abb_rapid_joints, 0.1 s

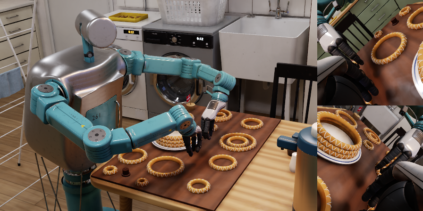R joints 88 18 -71 78 96 -66 -39, 558 24 83, -1 8 -100, -3 100 8, 16, tips 15 31 124, 21 62 125, 4 63 125. L joints 87 46 -70 87 111 -71 -55, 554 167 83, -1 -7 -100, -1 100 -7, 16, tips 15 -31 125, 21 -63 126, 4 -63 125. Torso joints 165. Base. Camera 1237 -1263 881, -49 78 -39, 86 52 -5
T_ROB_R: MoveAbsJ [88.5,18.1,-71.3,78.3,96.5,-65.7,-39.0], vmax, fine, tool0;
T_ROB_R: g_MoveTo 16.4;
T_ROB_R: Set_thumb [15.2,31.3,124.4];
T_ROB_R: Set_index [20.8,62.5,125.5];
T_ROB_R: Set_middle [4.3,62.9,125.5];
T_ROB_L: MoveAbsJ [87.3,45.7,-70.4,87.1,110.5,-70.6,-55.1], vmax, fine, tool0;
T_ROB_L: g_MoveTo 16.5;
T_ROB_L: Set_thumb [14.9,-31.4,124.8];
T_ROB_L: Set_index [21.3,-62.8,125.7];
T_ROB_L: Set_middle [4.3,-62.9,125.2];
Set_torso [164.8];
Set_base [0.0,0.0,0.0];

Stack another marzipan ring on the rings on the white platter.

T_ROB_R: MoveAbsJ [88.6,15.7,-69.1,65.1,99.2,-69.0,-50.4], vmax, fine, tool0;
T_ROB_R: Set_thumb [14.5,31.9,124.3];
T_ROB_R: Set_index [20.8,61.8,125.4];
T_ROB_R: Set_middle [4.3,62.7,125.5];
T_ROB_L: MoveAbsJ [88.5,35.6,-70.5,73.2,108.8,-71.8,-59.3], vmax, fine, tool0;
T_ROB_L: g_MoveTo 17.0;
T_ROB_L: Set_thumb [15.0,-31.1,124.9];
T_ROB_L: Set_index [21.3,-63.2,125.4];
T_ROB_L: Set_middle [4.3,-63.0,124.9];
